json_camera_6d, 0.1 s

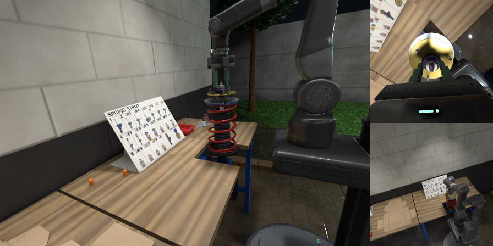R 164 -174 786, 8 95 30, 94 -17 29, 43. Base. Camera 418, -8 -95 -30
{"arm": {"position": [0.164, -0.174, 0.786], "rotation": [-0.328, -0.258, 0.909, 0.941, -0.167, 0.293], "gripper": 0.043}, "base": [0.000, 0.000, 0.000]}

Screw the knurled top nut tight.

{"arm": {"position": [0.164, -0.174, 0.787], "rotation": [-0.337, -0.257, 0.906, 0.939, -0.169, 0.301], "gripper": 0.003}, "base": [0.000, 0.000, 0.000]}
